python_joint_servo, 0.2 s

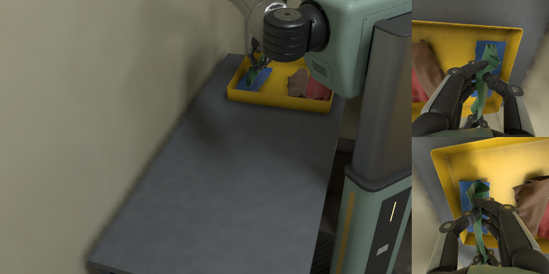R joints 95 16 -122 62 -56 17 -79, 692 -145 137, 12 11 -99, -75 -64 -16, 0, tips 0 -10 145, 23 -3 143, 0 7 149, -23 -1 145. L joints 95 -7 -119 66 -69 8 25, 592 -29 135, 11 10 -99, 75 64 15, 0, tips 0 11 143, 23 5 144, 0 -6 147, -23 0 145. Torso joints 816. Base. Camera -732 843 998, 72 -33 -61, -47 -88 -7
right.servo_j([1.662, 0.280, -2.122, 1.074, -0.969, 0.292, -1.387])
right.gripper.move(0.000)
right.move_thumb(0.000, -0.010, 0.145)
right.move_index(0.023, -0.003, 0.143)
right.move_middle(0.000, 0.007, 0.149)
right.move_ring(-0.023, -0.001, 0.145)
left.servo_j([1.664, -0.120, -2.071, 1.147, -1.202, 0.148, 0.430])
left.gripper.move(0.000)
left.move_thumb(0.000, 0.011, 0.143)
left.move_index(0.023, 0.005, 0.144)
left.move_middle(0.000, -0.006, 0.147)
left.move_ring(-0.023, 0.000, 0.145)
torso.move(0.816)
base.move(0.000, 0.000, 0.000)

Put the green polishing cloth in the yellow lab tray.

right.servo_j([1.647, 0.276, -2.124, 1.065, -0.955, 0.280, -1.387])
right.move_thumb(0.000, 0.005, 0.138)
right.move_middle(0.000, -0.006, 0.143)
right.move_ring(-0.023, -0.006, 0.143)
left.servo_j([1.649, -0.120, -2.080, 1.145, -1.192, 0.130, 0.432])
left.move_thumb(0.000, 0.000, 0.138)
left.move_index(0.023, 0.006, 0.143)
left.move_middle(0.000, 0.004, 0.143)
left.move_ring(-0.023, 0.003, 0.143)
base.move(0.000, 0.000, -0.001)
